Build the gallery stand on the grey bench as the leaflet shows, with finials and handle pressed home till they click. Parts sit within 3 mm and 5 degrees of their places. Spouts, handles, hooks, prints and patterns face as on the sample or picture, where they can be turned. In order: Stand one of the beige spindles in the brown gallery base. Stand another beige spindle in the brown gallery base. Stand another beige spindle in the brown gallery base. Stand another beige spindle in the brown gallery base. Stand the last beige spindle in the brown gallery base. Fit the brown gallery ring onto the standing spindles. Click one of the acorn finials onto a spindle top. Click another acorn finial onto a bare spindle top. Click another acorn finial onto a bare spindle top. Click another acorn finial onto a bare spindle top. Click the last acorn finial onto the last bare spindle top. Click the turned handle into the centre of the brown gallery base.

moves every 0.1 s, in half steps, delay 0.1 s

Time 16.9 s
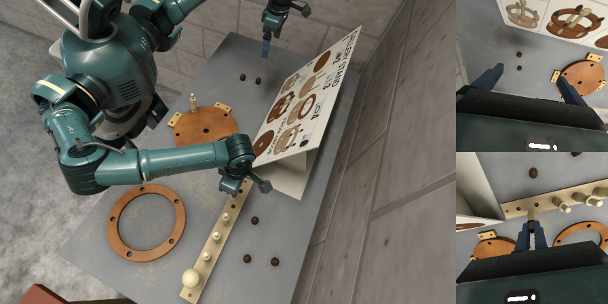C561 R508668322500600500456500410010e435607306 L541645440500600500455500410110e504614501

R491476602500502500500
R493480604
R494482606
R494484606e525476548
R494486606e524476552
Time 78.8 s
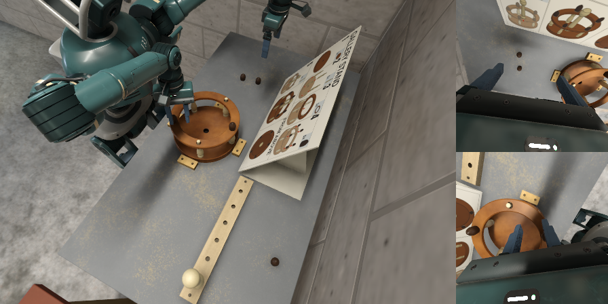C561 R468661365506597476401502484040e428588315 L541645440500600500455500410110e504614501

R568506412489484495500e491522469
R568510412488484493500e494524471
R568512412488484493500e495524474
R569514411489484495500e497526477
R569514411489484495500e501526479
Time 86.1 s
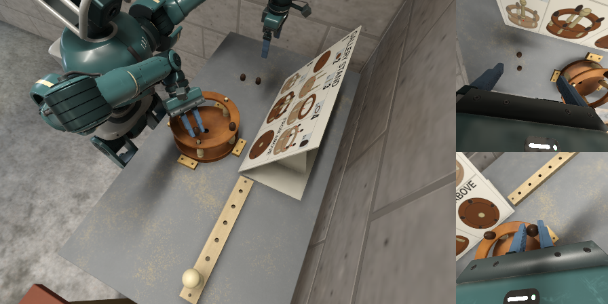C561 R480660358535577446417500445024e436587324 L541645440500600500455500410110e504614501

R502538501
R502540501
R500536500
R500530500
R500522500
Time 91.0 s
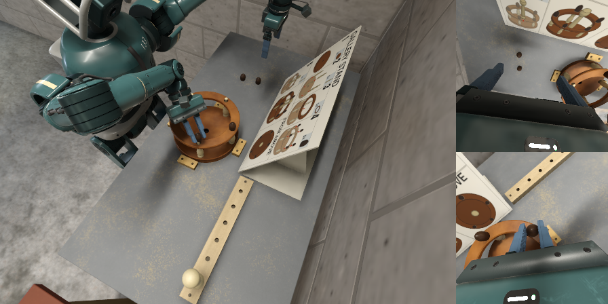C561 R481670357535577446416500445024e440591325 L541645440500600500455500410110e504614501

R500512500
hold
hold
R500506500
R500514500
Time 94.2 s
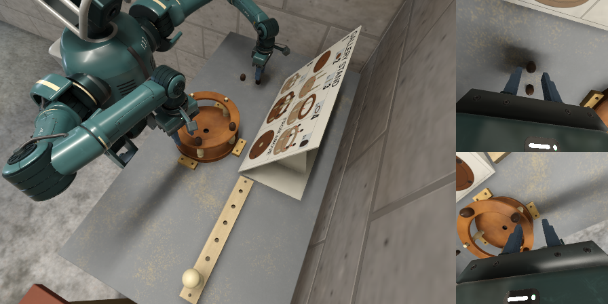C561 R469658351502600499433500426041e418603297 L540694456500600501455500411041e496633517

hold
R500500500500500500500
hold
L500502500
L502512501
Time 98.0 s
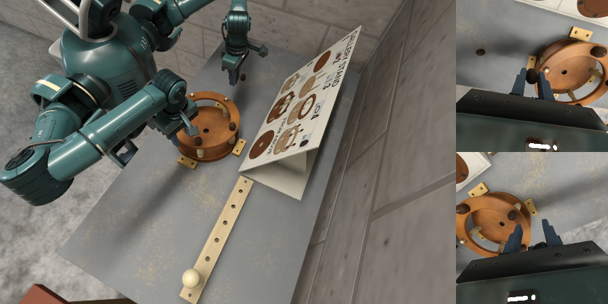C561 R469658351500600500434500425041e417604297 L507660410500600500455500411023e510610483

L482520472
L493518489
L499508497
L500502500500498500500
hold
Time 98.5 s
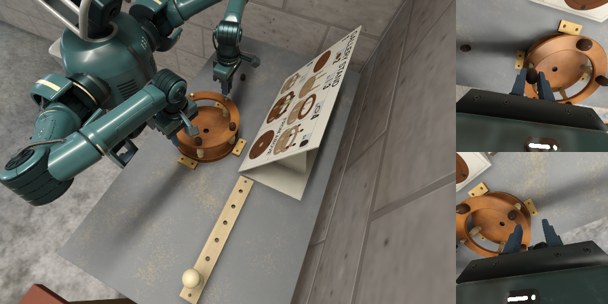C561 R469657351500600500434500425041e417604296 L503663404500600499455500411023e512611479

hold
L500520504
L499538506
L498542503
L499536502
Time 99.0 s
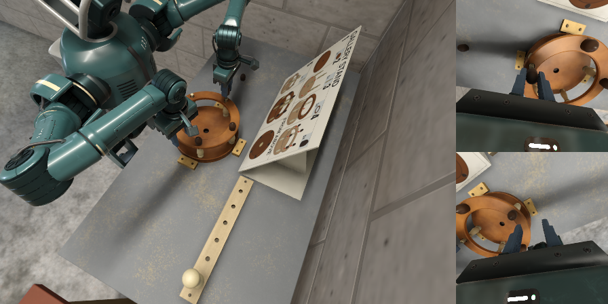C561 R469657351500600500434500425041e417604296 L503668405500600500456500410023e512613480

L499530502
L500522500
hold
L500504500
Le497490498
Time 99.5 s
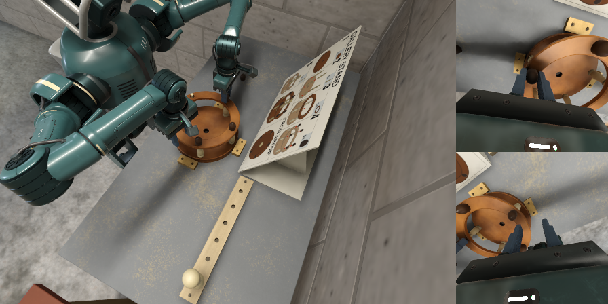C561 R469657351500600500434500425041e417604296 L503674405500600500456500410023e513616480

hold
hold
L500506500
L501514498
L501520498
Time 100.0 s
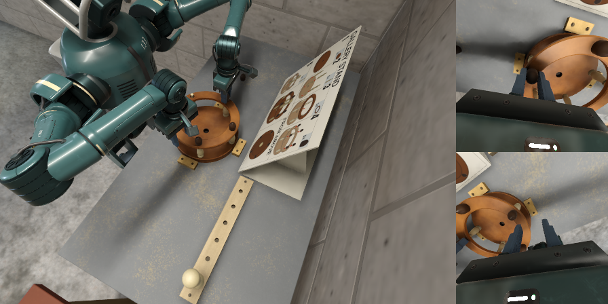C561 R469657351500600500434500425041e417604296 L503675405500600500456500410023e513615479

L500520500
L502520501
hold
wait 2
L500510500
L500504500502500501517
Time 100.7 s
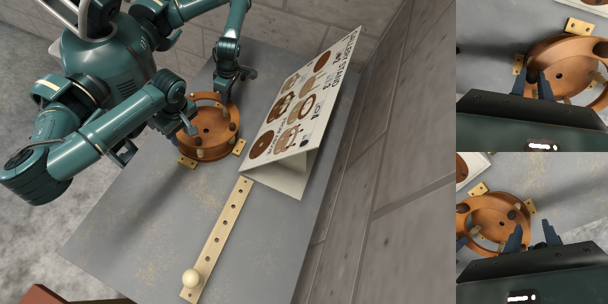C561 R468658351500600500434500425041e417604296 L503676405501600499455500410023e513615479

L502502501
hold
hold
hold
hold
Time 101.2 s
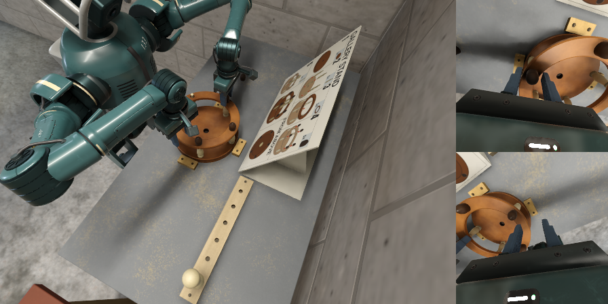C561 R469657351500600500434500425041e417604296 L503676405500600500455500410040e513615479

L500476500
L501452503
L507448519
L514458542
L523478570
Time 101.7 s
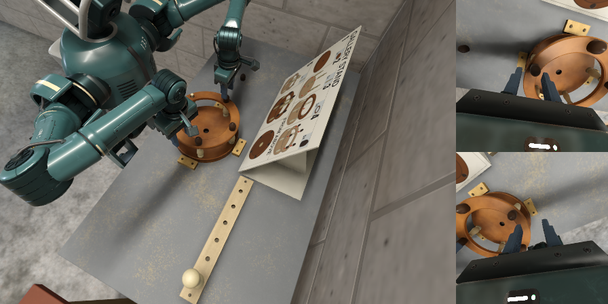C561 R469657351500600500434500425041e417604296 L504666409500600500456500410040e511613485

L529502590
L533518600e463534595
L531526599e457538593
L531532594e454542582
L530540593502502501500e451546576
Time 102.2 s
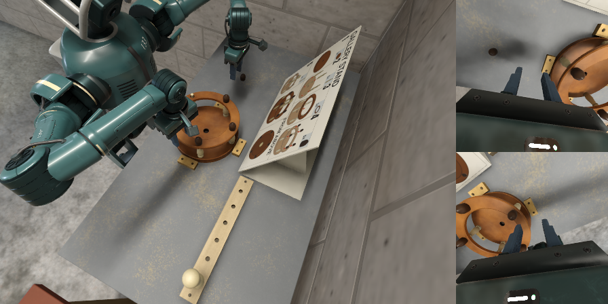C561 R469657351500600500434500425041e417604296 L513671435500600500456500410040e501623509

L531546591e447548571
L528550588500500500500e445542560
L528558580
L524564571
L515564549
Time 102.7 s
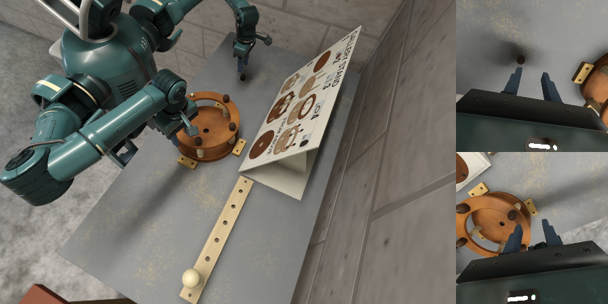C561 R469657351500600500434500425041e417604297 L521686459500600500455499411040e487635525

L509556524
L505534508
L502512501
hold
hold
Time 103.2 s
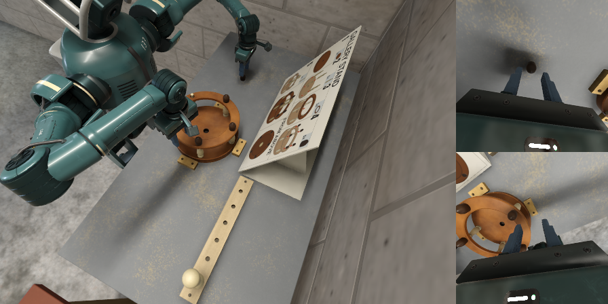C561 R469657351500600500434500425041e417604297 L523694462500600500455500411040e485637527

L499514502
L499528502
L499534502
L499536502
L500532500
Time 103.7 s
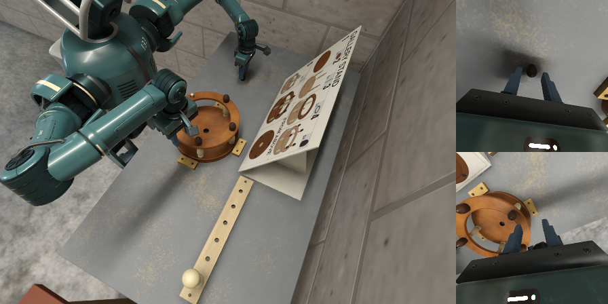C561 R469657351500600500434500425041e417604297 L522701462500600500455500411040e485637527

L500526500
L500514500
hold
hold
L500500500500500500460
hold
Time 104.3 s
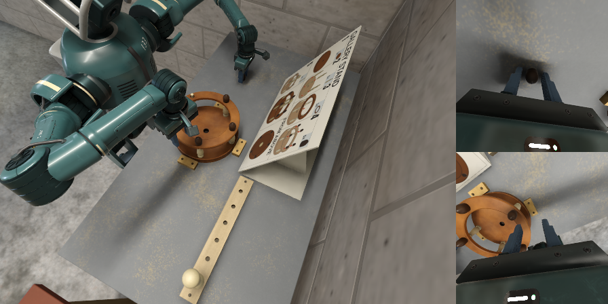C561 R469657351500600500434500425041e417604297 L522704462500600500455500411040e485638526

hold
hold
hold
hold
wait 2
L498478496
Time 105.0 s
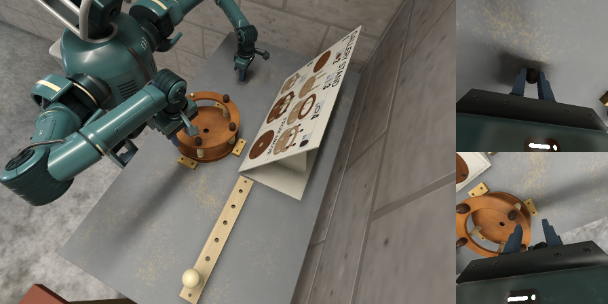C561 R469657351500600500434500425041e417604297 L522704462500600500455500411023e485638526

L495452490
L491432469
L492424448
L497430428
L502438417e562456442
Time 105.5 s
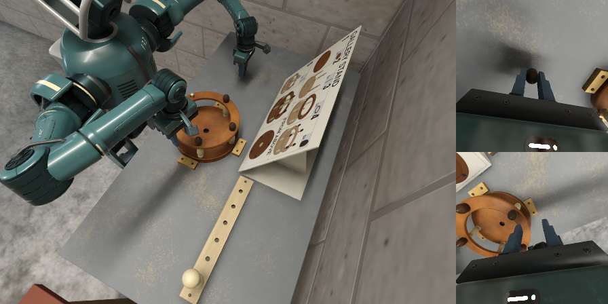C561 R469657351500600500434500425041e417604297 L521689454500600500455500411023e492633521

L506448410e563448428
L508454406
L507458404
L506460403
L501462402
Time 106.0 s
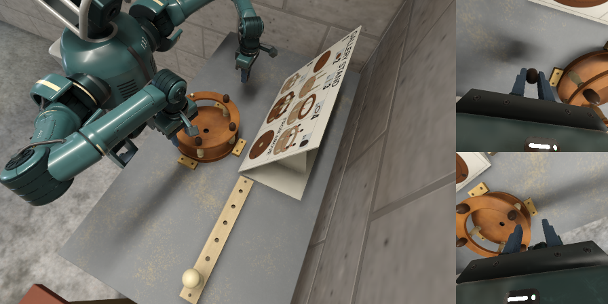C561 R469658351500600500434500425041e417604297 L522675428500600500455500411023e507621499

L494462403
L480464406e523464413
L464464413e512462418
L441466431
L420470454
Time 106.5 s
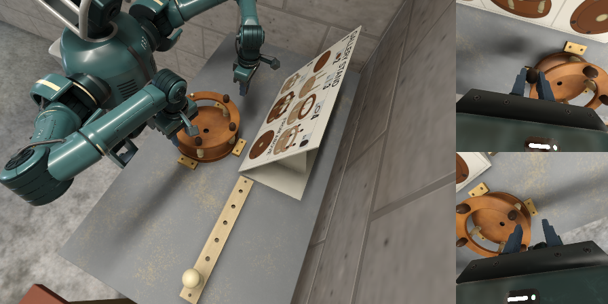C561 R469658351500600500434500425041e417604297 L516665403500600500455500411023e512612476

L407476480500500500500
L400482502
L399488520e488474504
L399494532e487474511
L403498539e488478512
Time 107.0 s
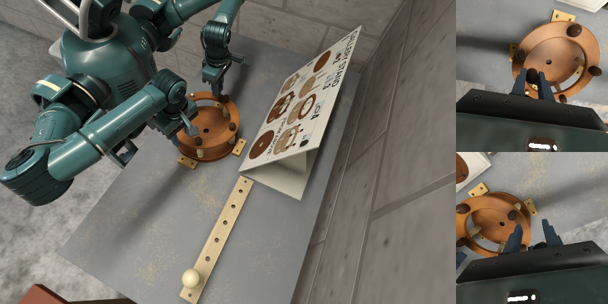C561 R469657351500600500434500425041e417604297 L489660401501600500455500411023e510605474

L411502542e489482510
L435512530e493490503
L461522518e498498499
L483516508e501502498
L496506502
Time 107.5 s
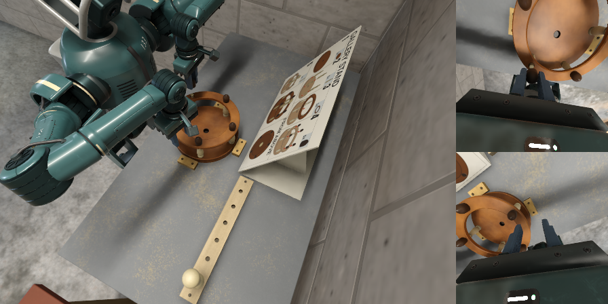C561 R469658351500600500434500425041e417604296 L471662409500600500455500411023e508602475

L500502500
hold
hold
hold
L500518500
L497538501
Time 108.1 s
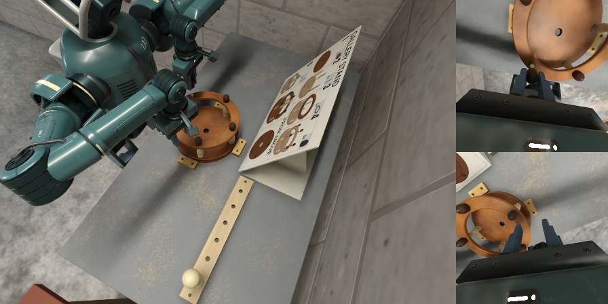C561 R469657351500600500434500425041e417604296 L471663409500600500455500411023e509603474

L497542501
L497536501
L497528501
L500522500
L500512500
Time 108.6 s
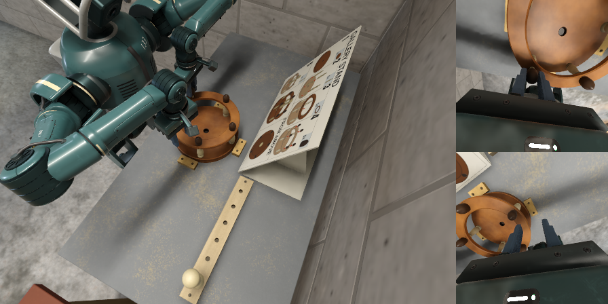C561 R469657351500600500434500425041e417604296 L471673410500600500455500411023e511607472

hold
L500500500
hold
hold
L500508500
L500514500
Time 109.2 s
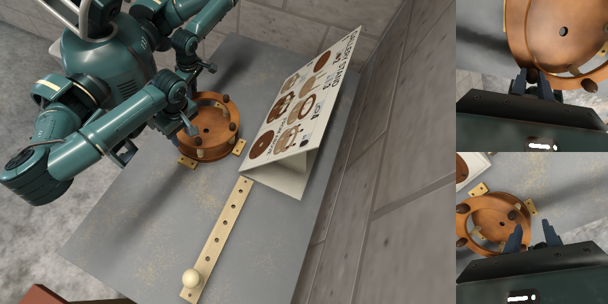C561 R469657351500600500434500425041e417604297 L471675410500600500455500411023e512607472

L500518500e500502496
L500518500
hold
L501518503
hold
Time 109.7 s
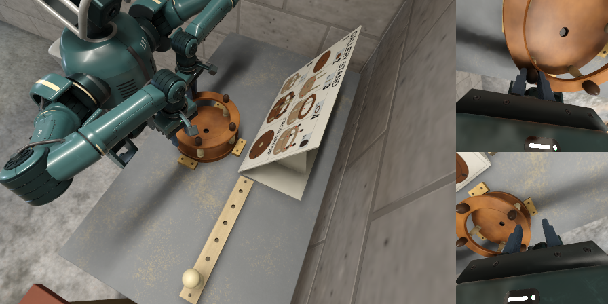C561 R469657351500600500434500425041e417604297 L471676409500600499455500411023e511607472

hold
L499510502
L499502502502500501517
hold
L500500500
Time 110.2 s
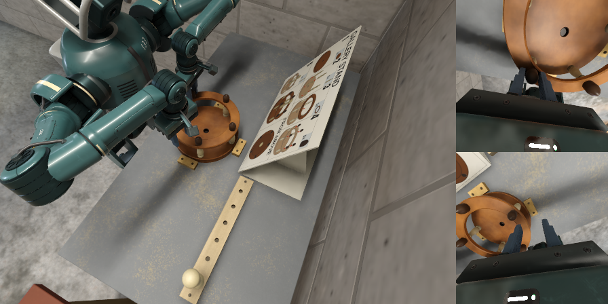C561 R469658351500600500434500425041e417604297 L471676409500600500455500411037e512608471

L500498500
hold
hold
R503498476500502500518 L500478500
R506494448500504500500 L503458499
R512490418500508500500 L517456492
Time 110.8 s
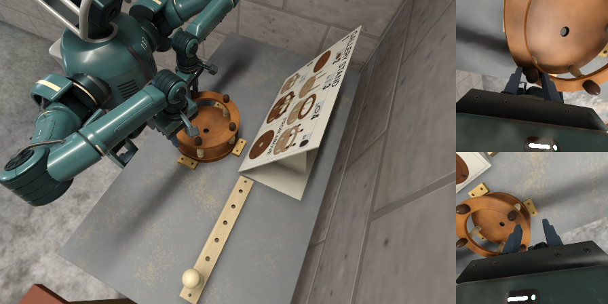C561 R469657348500600500433500426051e414606295 L471673410500600500455500411040e511606473

R517488400500508500500 L536464487
R516486393499508502500e460516480 L563478489e500504523
R515486392499508502500e467512485 L577492500e500516535
R515486394498510499500e474512489 L572504532e497526559
R516488393498510499500e482512491 L556510562e488534584
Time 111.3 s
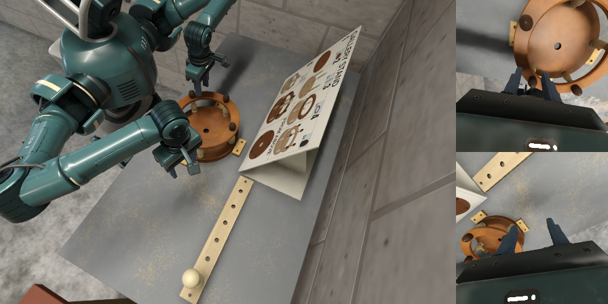C561 R473653320500600501427501431059e405610289 L485666409499600500455500411040e510609482

R516486393497508501500e490508494 L534514582e478536597
R516486393497508501500e498506496 L521516588e468538598
R517488391500508500500e507504500 L514514572
R517490391500510500500 L513510548
R517492391498510499500 L510504522
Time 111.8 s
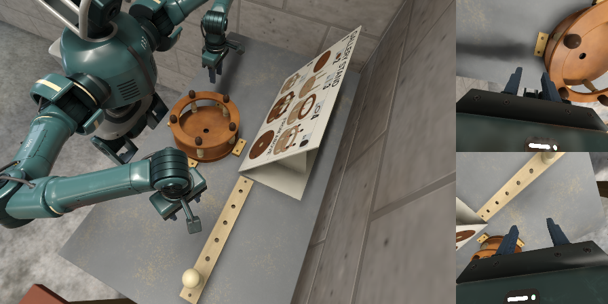C561 R477649290500600501422501438059e405612289 L494670429500600500455500411040e503618504

R517492391497508501500
R518496394497508501500 L500500500
R518502401498508499500
R513514426498506499500
R508524456
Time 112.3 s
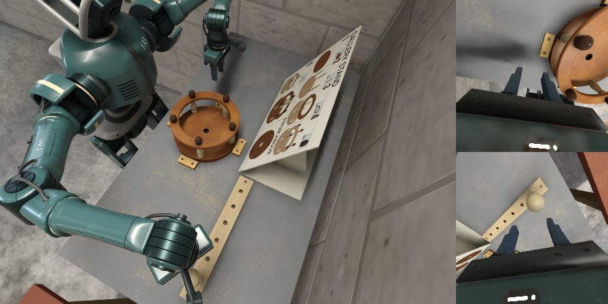C561 R481649262500600501417501444059e415614291 L495670431500600500455500411040e503619505

R506518483
R505508496
hold
hold
hold
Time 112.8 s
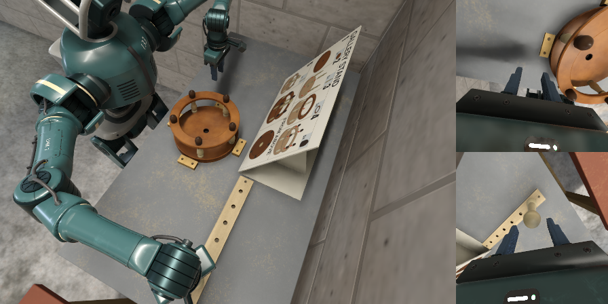C561 R481652258500600501417500445059e417615291 L494670431500600500455500411040e503619505

hold
R500514500
R500530500
R499538497
R499538497
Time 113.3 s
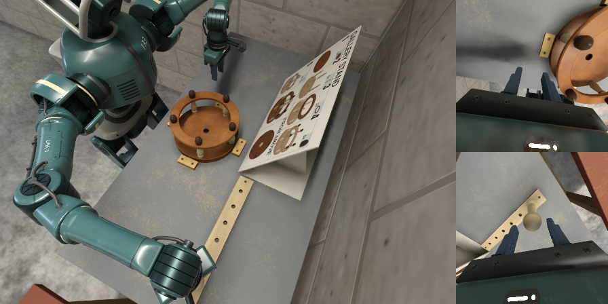C561 R481657258500600500417500445059e415617290 L494670430500600500455500411040e503619505

R500534500
R499528502
R500516500
hold
R500500500
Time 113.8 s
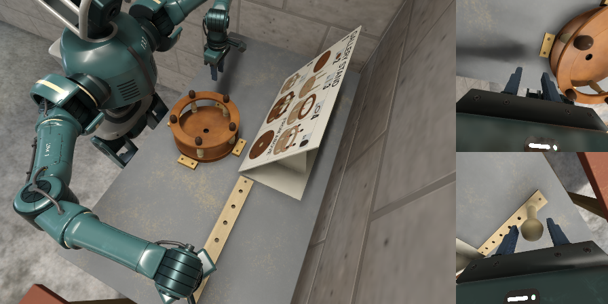C561 R481663258500600500417500445059e414620289 L494670430500600500455500411040e503619505

R499500502500500500460
R500500500500500500460
R500498500500500500460
R500500500500500500460
R500500500500500500460
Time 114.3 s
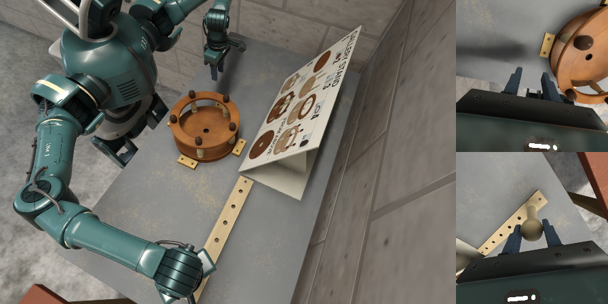C561 R481663258500600500417500445041e414620289 L494670430500600500455500411040e503619505

R500500500500500500490
R500500500500500500490
R500500500500500500490
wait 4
R502476501
R500450507
R501434533e496464510
R502430562
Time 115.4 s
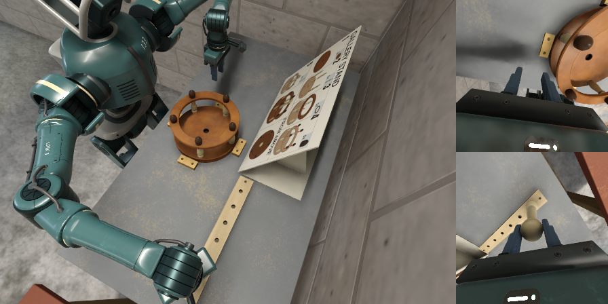C561 R481657259500600501417500445041e414616290 L495670430500600500455500411040e503619505

R502436585
R501446594500502500500
R501454599
R500458603
R500462603
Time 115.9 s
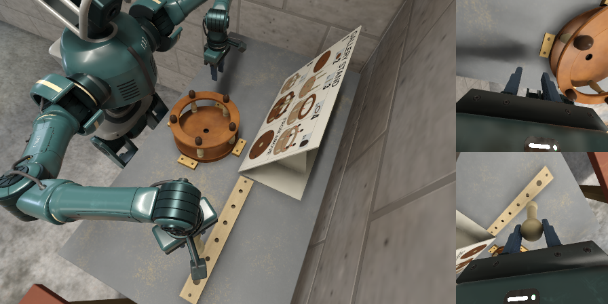C561 R482641284500600500416500445041e411608292 L494670430500600500455500411040e503619505

R502466604e505472515
R502470604e510470518
R501472606e514472520
R501472606
R503474607
